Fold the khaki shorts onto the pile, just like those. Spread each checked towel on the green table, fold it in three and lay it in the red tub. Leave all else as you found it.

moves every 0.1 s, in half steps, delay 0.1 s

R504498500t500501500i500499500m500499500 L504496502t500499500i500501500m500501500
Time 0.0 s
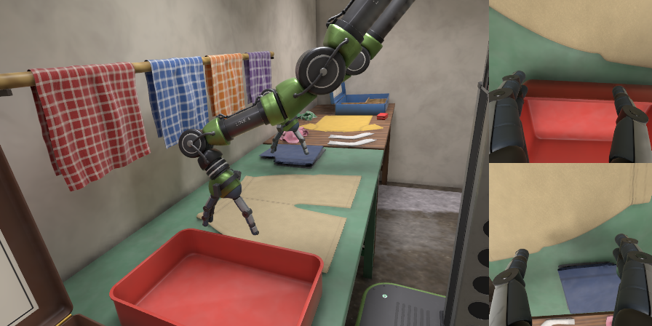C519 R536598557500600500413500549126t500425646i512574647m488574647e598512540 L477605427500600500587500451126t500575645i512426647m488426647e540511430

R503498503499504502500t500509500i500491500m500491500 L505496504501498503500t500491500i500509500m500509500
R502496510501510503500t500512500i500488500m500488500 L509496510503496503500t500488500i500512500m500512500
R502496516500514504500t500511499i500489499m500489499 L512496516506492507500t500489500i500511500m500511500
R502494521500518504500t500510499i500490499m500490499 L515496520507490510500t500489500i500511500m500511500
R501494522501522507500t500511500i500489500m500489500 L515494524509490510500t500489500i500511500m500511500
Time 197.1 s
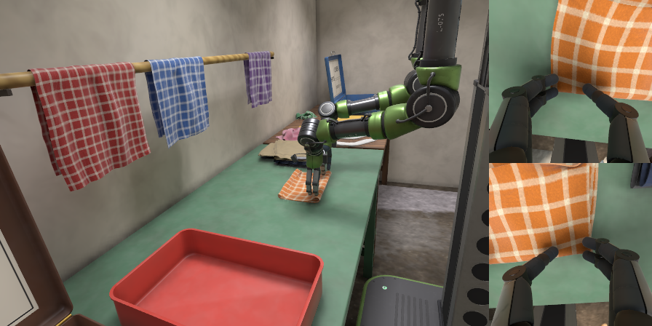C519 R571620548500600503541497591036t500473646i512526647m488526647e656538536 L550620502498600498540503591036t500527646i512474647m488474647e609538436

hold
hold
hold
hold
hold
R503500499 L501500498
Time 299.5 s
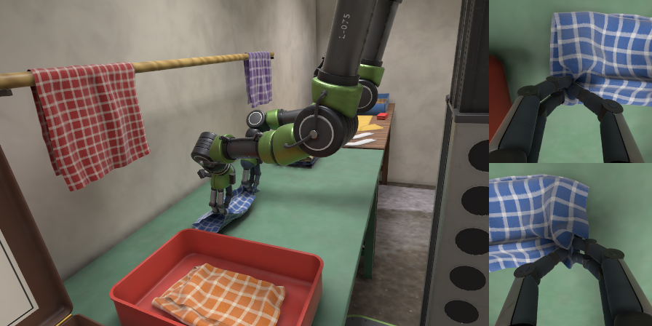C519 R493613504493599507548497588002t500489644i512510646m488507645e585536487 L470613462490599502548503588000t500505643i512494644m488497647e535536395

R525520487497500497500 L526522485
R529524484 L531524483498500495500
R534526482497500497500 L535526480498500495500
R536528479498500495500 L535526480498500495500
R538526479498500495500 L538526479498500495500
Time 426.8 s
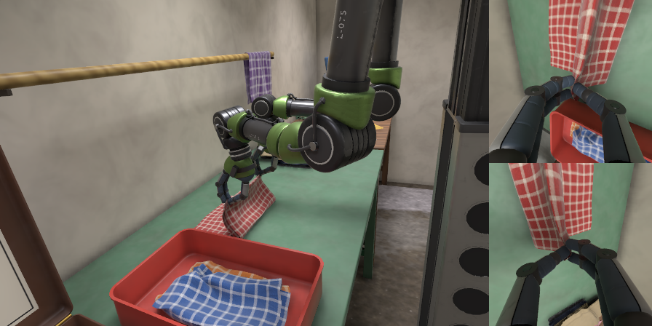C519 R499598504460589521421455541000t500491644i512502645m488501645e588538466 L474598454459589521579545460000t500512645i512498646m488496645e532537379

R455524522497500492500 L457524523497500492500
R455528522497498492500 L457526523497500492500
R455532522497498492500 L457532523497500492500
R456536520495500491500 L458536521495500491500
R459540519495500491500 L458540521495500491500
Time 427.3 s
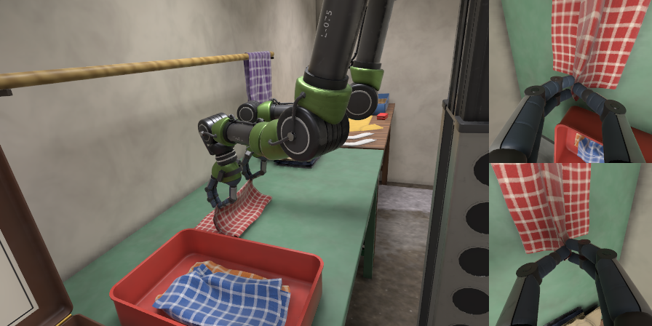C519 R490604508465592518418461541000t500491644i512502645m488501645e575537472 L465604458465592518582540458000t500512645i512498646m488496645e524534388

R459544519495500491500 L459544519495498491500
R461546518496500494500 L461546520497498492500
R461546518496500494500 L463546519497500492500
R464544517496500494500 L466544518496500494500
R467542516 L468542514498500495500
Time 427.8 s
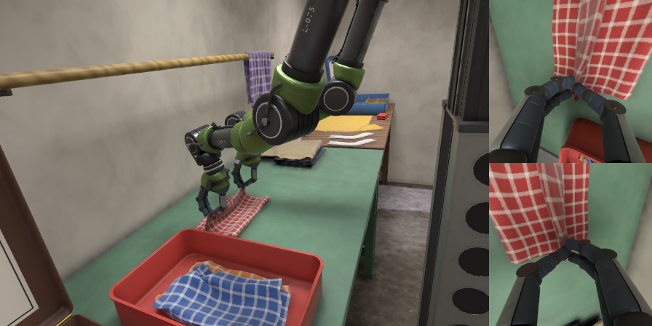C519 R482613512470594515416466542000t500491644i512502645m488501645e561533478 L457614462470594515584534458000t500512645i512498646m488496645e513527399

R469538515498498495500 L472538514
R473536512 L473536512499500497500
R475532511 L477532512
R481528509 L481526509
R487518505
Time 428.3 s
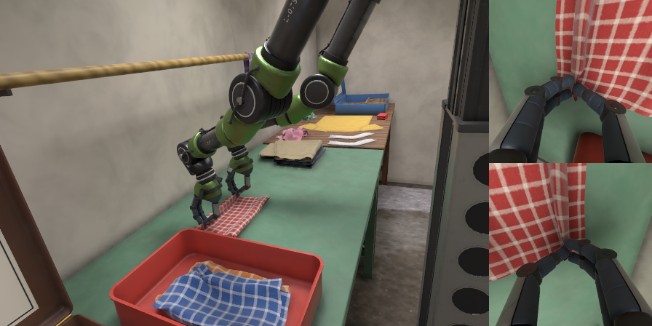C519 R477621515472595514415469542000t500491644i512502645m488501645e550528482 L451621466472595515585532458000t500512645i512498646m488496645e502517410

L496506500
hold
hold
hold
hold
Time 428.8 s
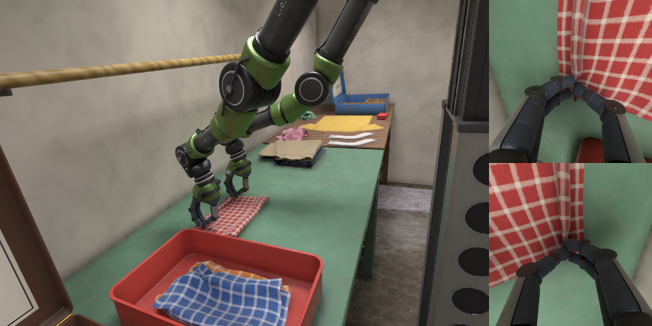C519 R476622515472595514415469542000t500491644i512502645m488501645e548526483 L451622466472595515585532458000t500512645i512498646m488496645e499514413

hold
hold
L502496496
hold
hold
hold
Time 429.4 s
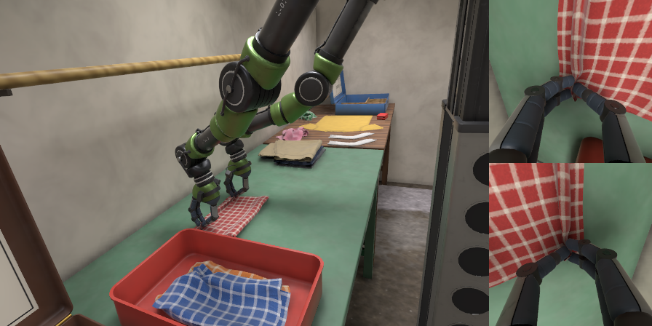C519 R476622515472595514415469542000t500491644i512502645m488501645e548526483 L450622466472595515585532458000t500512645i512498646m488496645e499514413

R500496500t500528483i500479488m500480489 L502496496i500522487
R497496501501500503500t500519489i500489493m500490494 L499494497501500503500t500479488i500512492m500512493
R495496502t500498498i500509500m500509500 L498494499t500499497i500492499m500493499
R495496502502500505500t500484501i500517501m500521502 L497494501503500503500t500514500i500478501m500479501
R495496502502500505500t500480502i500524502m500524502 L497494501502500505500t500517501i500476501m500478502
R497496503504500506500t500484502 L496494500502500505500i500482501
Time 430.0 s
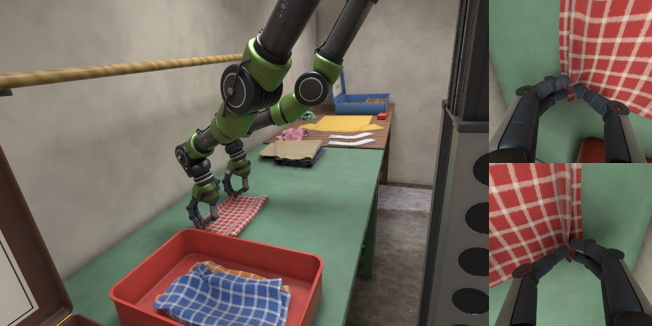C519 R475622516470594515415467542021t500479645i512516646m488518646e549527483 L450622466470594515584534458023t500521645i512481646m488481646e500515412

R497494503t500494500i500510500m500508500 L496494500502500505500t500506500i500492500m500493500
R496494500502500505500t500499500i500503500 L496496500502500505500t500501500i500498500m500498500
R496494500502500505500 L496496500504500506500
R496496500502500505500 L496496500
R495496502504500506500 L496494500503500503500
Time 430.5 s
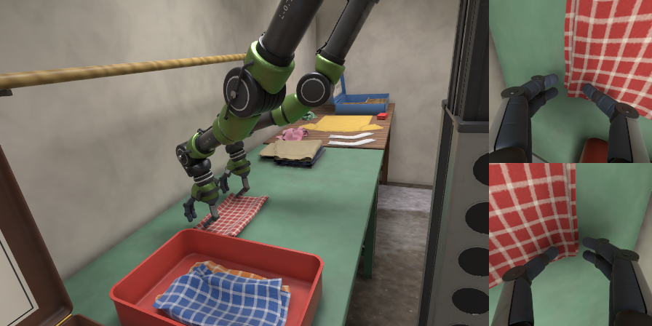C519 R473621516467593516417463541036t500473645i512526647m488526646e550527483 L448621467467593517583537458036t500527645i512473646m488474647e502517410

R495496502 L495494502502500505500
R492496503504500506500 L493494501504500506500
R489496506504502506500 L492496503504500506500
R486496507503502508500 L487494505503498508500
R483494510503502508500 L484494506503498508500
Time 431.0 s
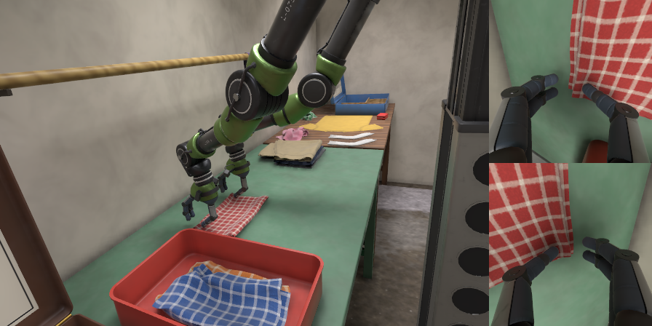C519 R471621517463591519418459541036t500473645i512526647m488526646e550528483 L446621468464591519582541459036t500527645i512473646m488474647e502518409

R481492509503500508500 L483492508505500509500
R478492510504500511500 L481492509505500509500
R477490512506500511500 L479492508506500511500
R476488514506500511500 L476490509506500511500
R477486512506502511500 L479486508506498511500
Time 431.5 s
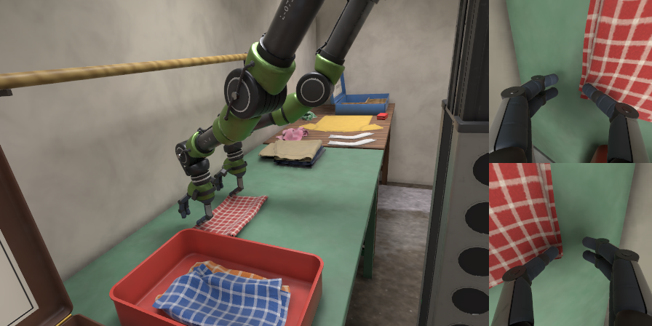C519 R467620520458588521421452540036t500473645i512526647m488526646e549527483 L442620470458588521579547461036t500527645i512473646m488474647e502517410

R484480506503504512500 L483480508509496510500
R496468498498512514500 L497466503512488507500
R509454491492522514500 L511454496514478502500
R521450483486530511500 L524448491517470497500
R529454480483534508500 L529454489517466490500
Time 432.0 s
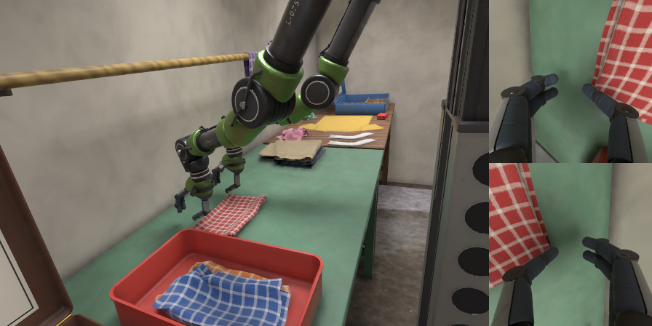C519 R465613520453585524430447548036t500473645i512526647m488526646e555530481 L441613471452585523580553472036t500527645i512473646m488474647e508524403

R531466479481536504500 L532466488516464488500
R533476480478536501500 L532476486514462482500
R533482480477538498500 L535482485513462482500
R535484480477540498500 L538484484513462480500
R538486478477540498500 L541486481513462480500
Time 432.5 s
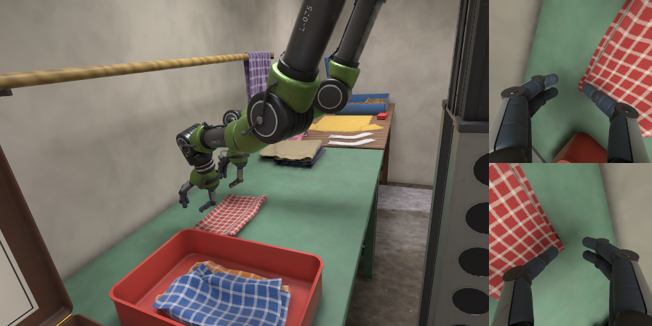C519 R472608516458588523446455571036t500473645i512526647m488526646e562533479 L447608468456588520589545499036t500527645i512473646m488474647e514529396

R539486476477540498500 L541486481513460480500
R542490475477540498500 L542488479512460479500
R541490477477540498500 L542492479512460479500
R540494478475540498500 L541494481512460479500
R538494479475540498500 L541496481512460479500
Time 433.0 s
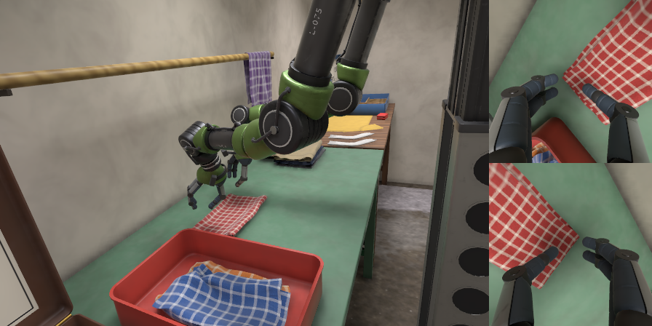C519 R480606512465592520468469589036t500473645i512526647m488526646e569535477 L456606464464592516591531527036t500527645i512473646m488474647e519532390

R536496479478540495500 L539496482511460481500
R535498480481540494500 L536498483506460481500
R533500480484540491500 L536500483504460482500
R533504480484540491500 L535502485501460483500
R530504481487540490500 L535506485501460483500
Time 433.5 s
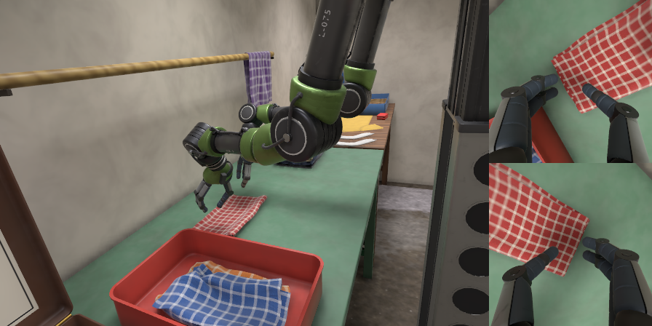C519 R486606508474595516493482598036t500473645i512526647m488526646e574536474 L463606461472595511583518553036t500527645i512473646m488474647e524534385

R530508482487538490500 L532506486501462483500
R527508484487536490500 L530508487500462485500
R527508484487536490500 L528510486498464484500
R527510484489534491500 L527510488498464484500
R524512485489534491500 L527510488500466485500
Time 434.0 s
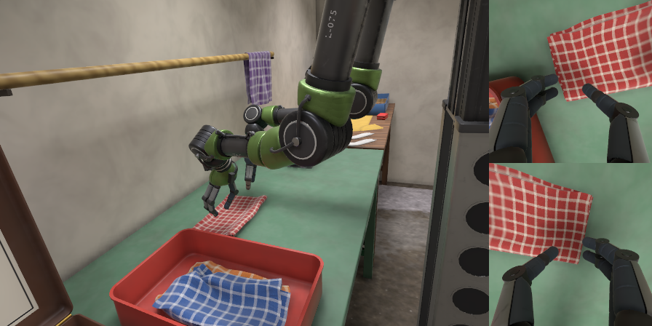C519 R492608505485598512517490598036t500473645i512526647m488526646e578537473 L469608459481598505568510573036t500527645i512473646m488474647e526535382

R524512486491532491500 L525512487499468487500
R521512487490530493500 L524512486499470487500
R521512487490528493500 L522512490500472489500
R520512489492526494500 L519512491500474489500
R517512490492524494500 L519512491500478491500
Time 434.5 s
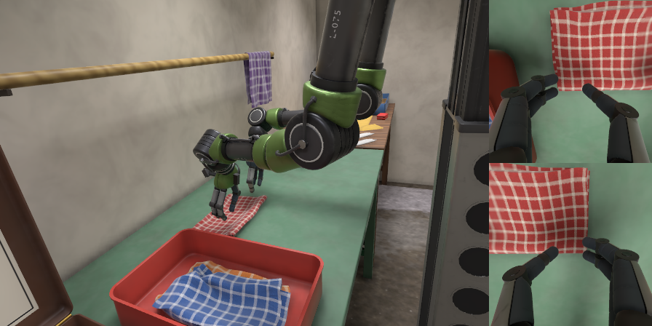C519 R496611502492599508537496593036t500473645i512526647m488526646e580537471 L474611457489599502552504585036t500527645i512473646m488474647e529536380

R515510491493520495500 L517510492500480491500
R511506494495514496500 L512508492
hold
R503500497
hold
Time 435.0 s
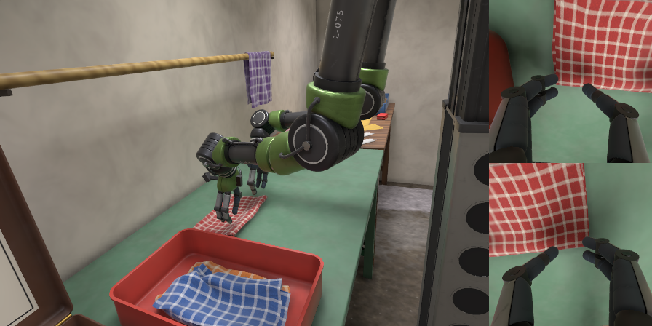C519 R498613501495600505545497589036t500473645i512526647m488526646e581538471 L476612456493600501545503589036t500527645i512473646m488474647e530536379

hold
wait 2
R502508501 L503506499501498498500
R502516501499500497500 L502516501499498497500
R499526502498498495500 L500526500498498495500
R498532504496498494500 L499534502498498495500
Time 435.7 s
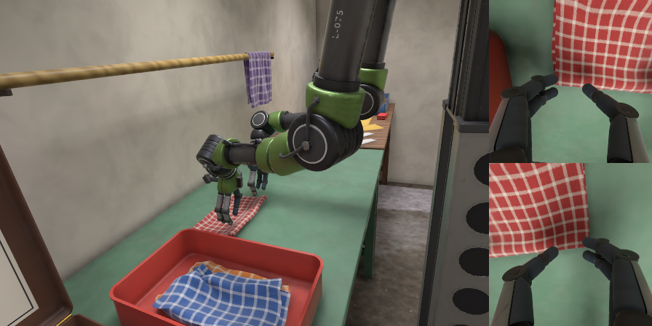C519 R498615502496600505545497589036t500473645i512526647m488526646e580537471 L476614456494600500544503590036t500527645i512473646m488474647e529536379

R498538505496498494500 L500538500498498495500
R499538506496498494500 L500538500498498495500
R498534504498498495500 L500534500498498495500
R499528502 L502530501498498495500
R500520500499498497500 L503520499
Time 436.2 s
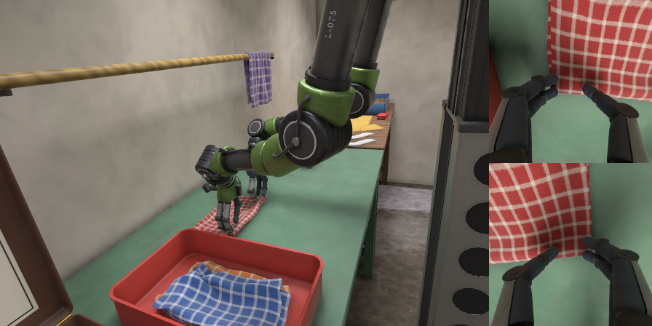C519 R498622503500600503544497590036t500473645i512526647m488526646e575536475 L475622456498600498543502590036t500527645i512473646m488474647e525535383

hold
R503504499
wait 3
Rm500501501
R501502498 L501502498
L501504498
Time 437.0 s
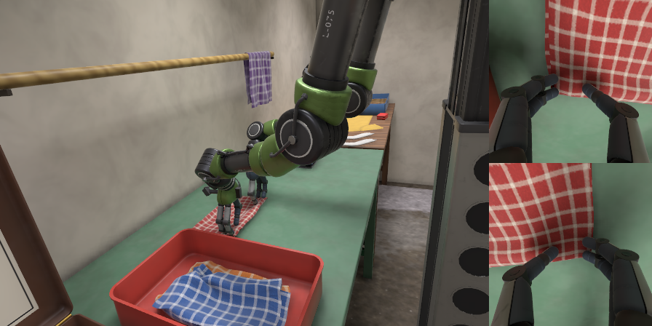C519 R498623503501600502543498590036t500473645i512526647m488526647e574536475 L476623456499600498543502590035t500527645i512473646m488475646e525535384

R501504498 Lm500498501
R500504500
R500504500
hold
Rm500501500 L501504498t500501501m500496502
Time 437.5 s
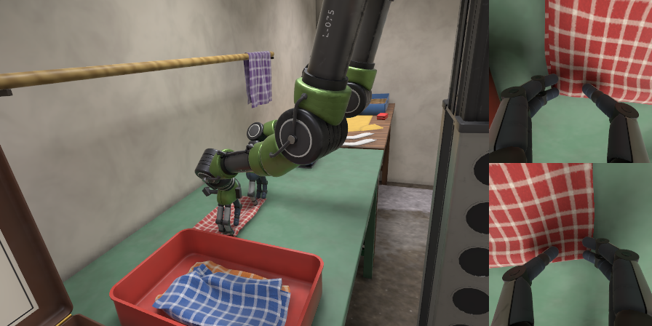C519 R498624503501600502543498590036t500473645i512526647m488526647e573536476 L476623456499600498543502590035t500527645i512473646m488476646e524535384

R503502499m500501500
hold
Lm500495502
Lm500494502
hold
Rm500502500 Lm500493502
Rm500503501 Lm500492502
R501502498t500505500i500495500m500496501 L503504497t500494500i500505500m500503501
R500502496 L504504500m500504500
R497502492t500505500i500495500m500496500 L505506502t500494499m500504500
R497502492t500505500i500495500m500495500 L504502506t500494499i500505500m500506499
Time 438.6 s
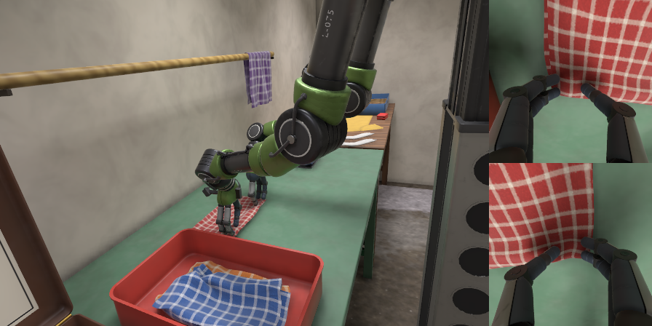C519 R498625503501600502543497590028t500477645i512522647m488521647e573536476 L476624456499600498543502590027t500523646i512477646m488479647e524535384

R498502490t500505500i500495500m500495500 L506502507t500494500m500505500
R498502490t500505500i500495500m500495500 L506502507i500505500m500505500
R498502490t500505500i500494500m500495500 L506504507t500495500i500505500m500504500
R498502490t500505500i500494500m500495500 L506506507t500494500i500505500m500505500
R498504490t500505500i500494500m500495500 L506508507t500494500i500505500m500505500
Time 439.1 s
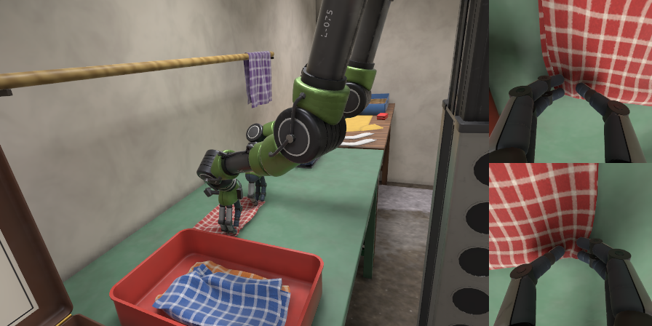C519 R497625501501600502543497590016t500483646i512516647m488517647e573536475 L477625458499600498543502590014t500515646i512483647m488485647e524534385

R498504490t500505500i500494500m500494500 L506510507t500494500i500505500m500505500
R498504490t500506500i500493500m500494500 L506508507t500494500i500505500m500506500
R498504490t500506499i500493499m500493499 L506508507t500494500i500505500m500501500
R498506490t500506499i500493499m500498499 L505506504t500494500i500506500
Rt500506499i500493499 Lt500493499i500507499
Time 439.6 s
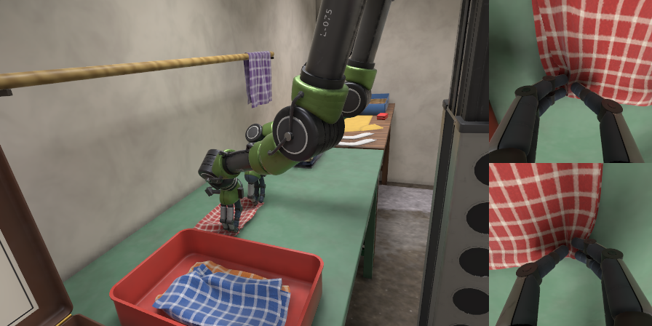C519 R496625500501600503543497590003t500490646i512508647m488512647e573536475 L477625460499600498543502590004t500508646i512488647m488486647e523534386

R500504496i500494500 Lt500493497i500506498m500506498
Rt500501500i500494500 Lt500482490i500516493m500516494
Rt500507497i500493497m500494498 L503504497t500473482i500524488m500525489
Rt500519490i500485492m500484494 Lt500470479i500527486m500527487
Rt500529482i500477486m500477489 L503504497t500471480m500525488
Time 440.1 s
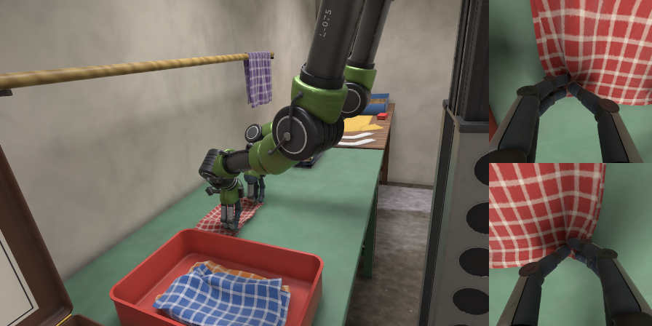C519 R496625499501600502543497590000t500493646i512505648m488511646e573536475 L477625460499600498543502590000t500504645i512489647m488489646e523534386

Rt500529480i500475485m500479489 L503506497
Rt500528481m500483491
hold
Rt500527482
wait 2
R511496496 L510500493
R519490491 L520494489
R531490485 L531492483
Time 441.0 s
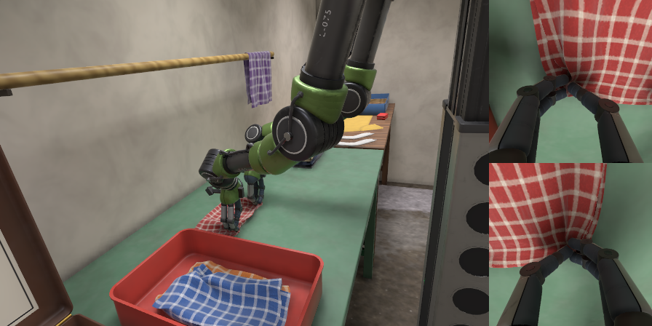C519 R496625499501600502543498590000t500495644i512505647m488505644e574536474 L478625460499600498543502590000t500504645i512489647m488490646e524534386

R539490480 L540492478
R547492477 L546494475
R550494476 L551496474
R550496476 L552498473
R548498475 L549498474
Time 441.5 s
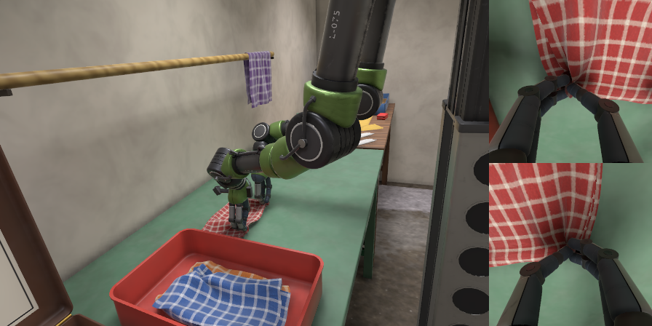C519 R504623495501600502543498590000t500495644i512505647m488504644e583538469 L486624456499600498543502590000t500503644i512490647m488491646e531537378

R545498476 L544498476
R539500480 L538498479
R528498486 L526498485
hold
hold
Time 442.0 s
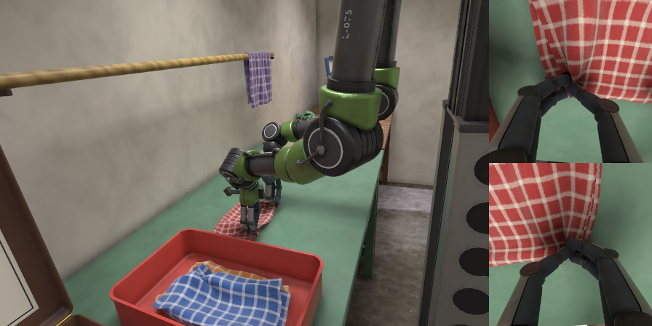C519 R512623491501600502543498590000t500495644i512505647m488504644e590538465 L493623452499600498543502590000t500503644i512490647m488491646e536538373

R503500499 L503500497
hold
hold
B497500500
B489500499
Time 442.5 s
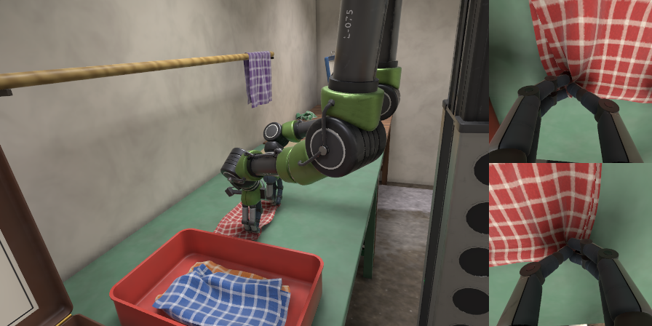C519 R512623491501600502543498590000t500495644i512505647m488504644e590538465 L494623452499600498543502590000t500503644i512490647m488491646e537538373

B477500499
B465500498
L509496495499500502500 B454501498
B445501498
B438501498
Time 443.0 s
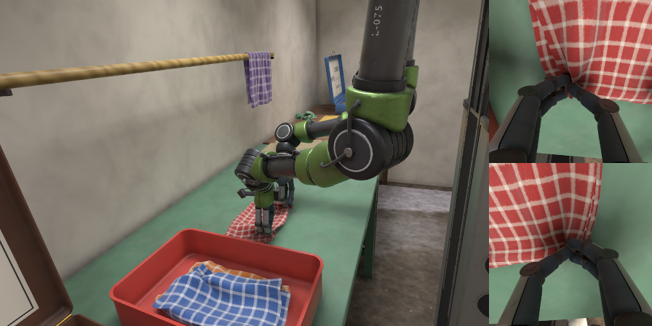C519 R527623484501600502544498590000t500495644i512505647m488504644e609538456 L509623445499600498543502590000t500503644i512490647m488491646e554538364

B435500497
B433501496
B434501497
B437501497
B443500498
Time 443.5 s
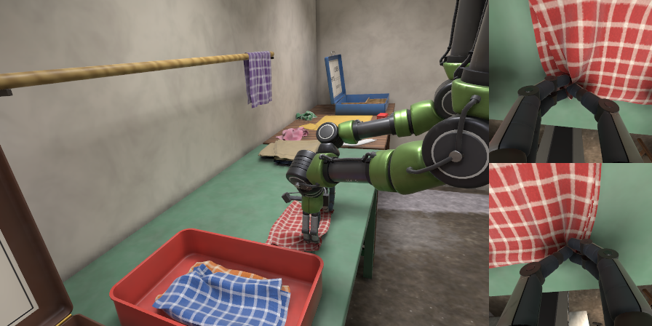C519 R559623469501600502544498590000t500495644i512505647m488504644e640538441 L540623430499600498544503590000t500503644i512490647m488491646e584538349

B451501498
B460501498
B471500498
B483500499
hold
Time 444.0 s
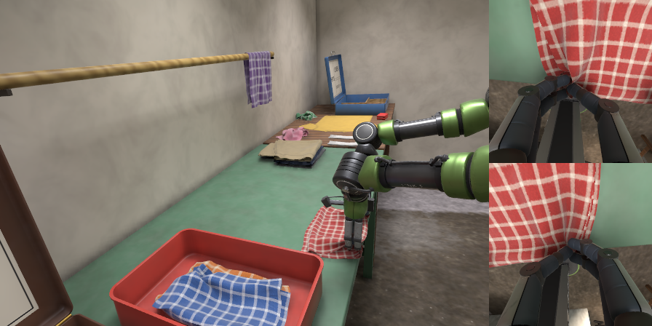C519 R580623459501600502545498589000t500495644i512505647m488504644e657538432 L561623420498600498545503589000t500503644i512490647m488491646e601538341

hold
hold
hold
hold
hold
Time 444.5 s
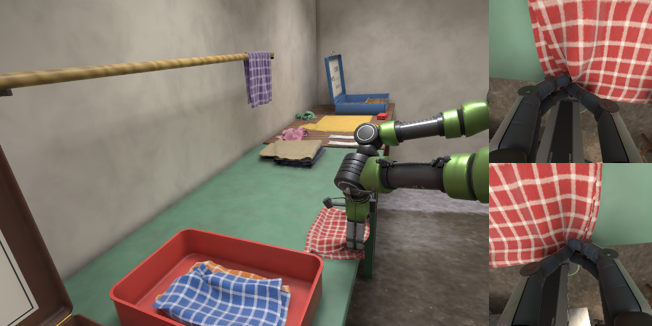C519 R579623459501600502545498589000t500495644i512505647m488504644e657538432 L560623421499600497545503589000t500503644i512490647m488491646e601538341

hold
hold
hold
hold
hold
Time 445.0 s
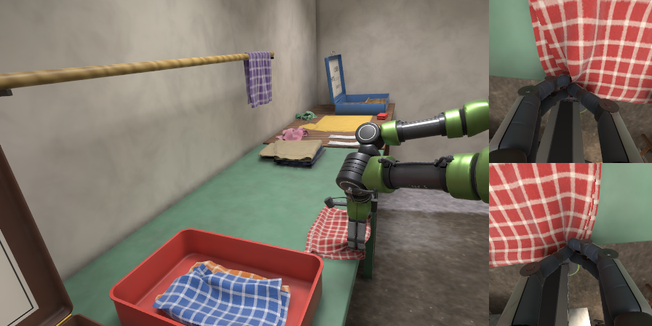C519 R580623459501600502545498589000t500495644i512505647m488504644e657538432 L560623421499600498545503589000t500503644i512490647m488491646e601538341

hold
hold
R506500496 L506500496
R511500494 L511500494
R517500490 L517500490
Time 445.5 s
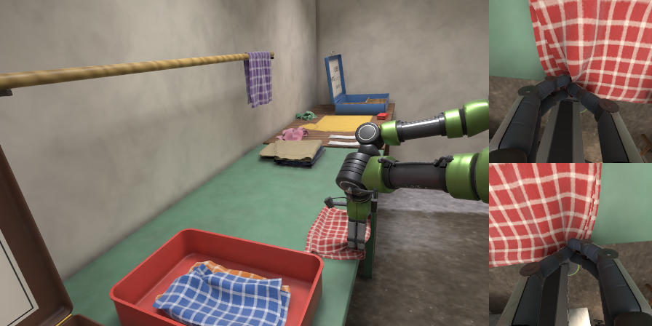C519 R580623459501600502545498589000t500495644i512505647m488504644e657538431 L561623420499600498545503589000t500503644i512490647m488491646e602538340

R523500488 L521500487
R526502485 L524502486
R528502486 L526502485
R525502487 L524502486
R522500490 L520502489
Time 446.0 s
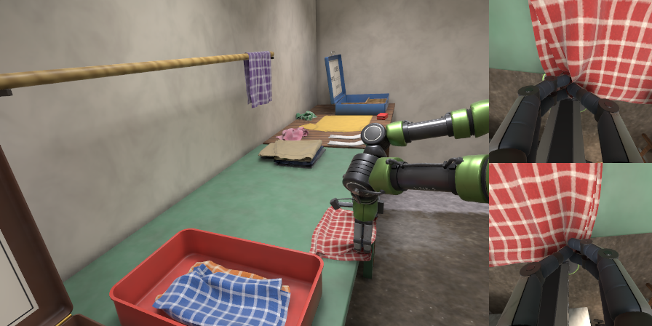C519 R585624457501600502545498589000t500495644i512505647m488504644e662538429 L565624418499600497545503589000t500503644i512490647m488491646e604538337

hold
R509500495
hold
hold
hold
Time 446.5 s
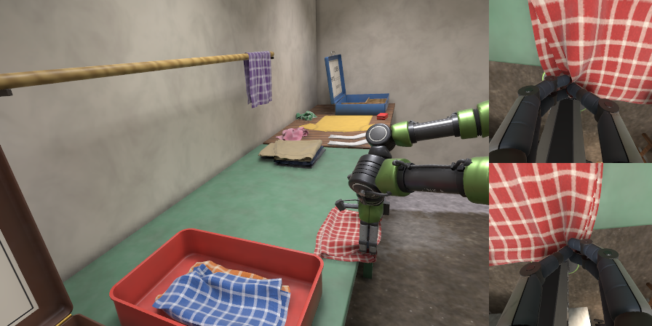C519 R587624456501600502545498589000t500495644i512505647m488504644e663538428 L567624417499600498545503589000t500503644i512490647m488491646e605538336

hold
R504500502i500476486 L500498496t500473482i500524487m500521489
R505500504t500515490i500486492m500493496 L499498493t500485489i500515492m500512494
R506500507t500493499i500507498m500511501 L498498490t500508498i500496498m500494499
R505498509t500478501i500516499m500521503 L498500490t500525501i500482500m500481501
R505498509t500474503i500524501m500524504 L496500489t500527502i500479500m500477502
R505498509t500480502m500517502 L498498490i500483501m500484502
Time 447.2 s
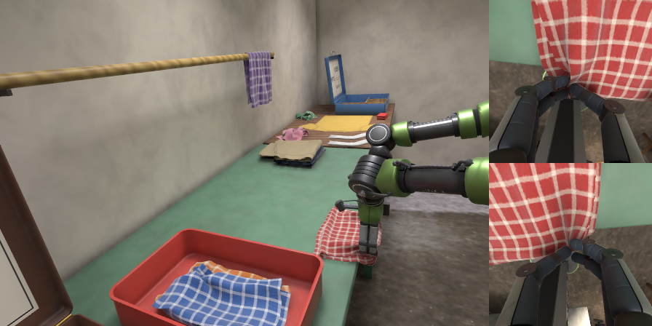C519 R587624457501600502545498589015t500483644i512514645m488517645e663538428 L566624416499600498545503589019t500518644i512482646m488482646e605538335

R506498507t500491501i500511501 L496498489t500508500i500493500
R506498507t500498500i500504500 L498498490m500498500
R506498507 L496498489t500499500
R507500510 L498498490
R507500510 L496500489
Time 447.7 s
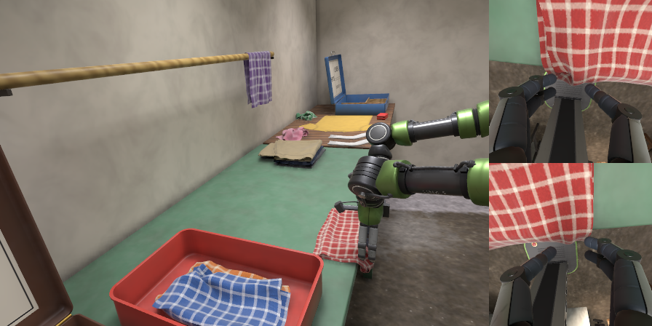C519 R588624458501600502545498589042t500470645i512529647m488529646e663538428 L565624414499600498545503589042t500530645i512471646m488471647e606538334

R505500509 L498500490
R505498504
hold
hold
L501498498
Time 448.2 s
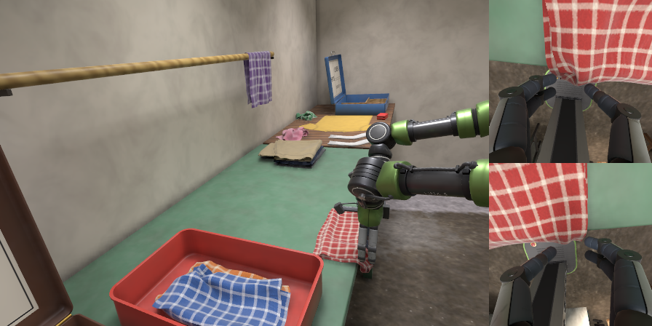C519 R589624460501600502545498589042t500470645i512529647m488529646e663538428 L565624413499600498545503589042t500530645i512471646m488471647e606538334

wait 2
R507490499t500498500i500502500m500502500 L503490493t500503500i500498500m500498500
R512480499t500490500i500510500m500510500 L507480490t500511500i500490500m500490500
R516476498502498501500t500489500i500511500m500511500 L510478487499502502500t500511500i500489500m500489500
R517480497505496502500 L510480487499504506500
R517488497512490503500 L511488485497510512500
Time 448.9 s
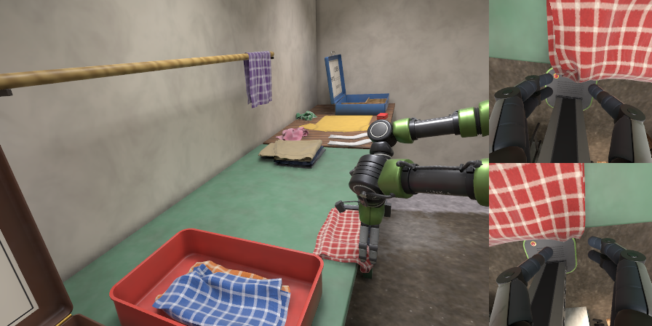C519 R590621460501600503545497589060t500461645i512538647m488538646e665538426 L566621412498600497545503589060t500539645i512462646m488462647e608538331

R514494498515486505500 L510494487495514515500
R512498497521482507500 L509498489494518519500
R512500497523480508500 L509498489492520523500
R511500496525478509500 L509500489491522525500
R513500495525478509500 L509500489490522526500
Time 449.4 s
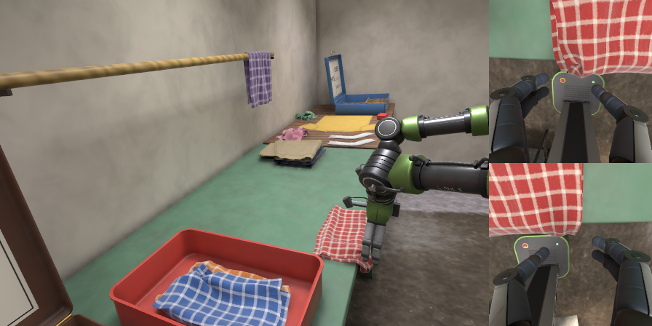C519 R593620460496599514536488593064t500459645i512540647m488540646e671537423 L567621409486599494553512584064t500541645i512460646m488460647e610538328

R512498497526476510500 L507500488492524527500
R513500495529476508500 L507500488492524527500
R511500496531474509500 L507500488492526529500
R511502496531474509500 L507500490492526529500
R511500496530474511500 L509500491491526531500
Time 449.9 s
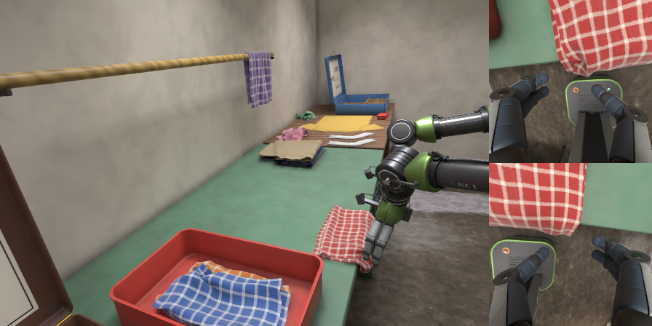C519 R595620460487594531521472594064t500459645i512540647m488540646e679535420 L568621407467594492562528573064t500541645i512460646m488460647e611537324

R511500496530472511500 L509502491491528531500
R512502497530472511500 L509502491488528532500
R511502496533472510500 L509502491488528532500
R511502496533472510500 L509502491490528533500
R511502496535472511500 L509502491490528533500
